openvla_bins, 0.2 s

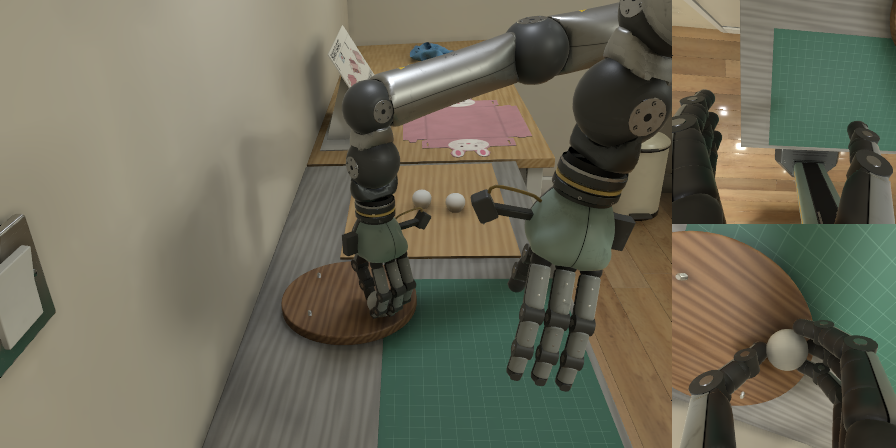R 69 118 1007, 7 89 45, 54 35 -77, 36, tips 0 -25 145, 23 18 146, 0 29 147, -23 18 146. L 197 97 643, -18 86 48, 10 -47 88, 126, tips 0 76 145, 23 -74 147, 0 -74 147, -23 -74 147. Base. Camera 617, -7 -89 -45

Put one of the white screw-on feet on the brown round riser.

129 128 128 134 209 169 42 128 127 128 128 129 128 128 129 128 128 129 127 128 128 128 128 128 128 255 128 128 128 128 128 128 128 128 128 128 128 128 128 128 128
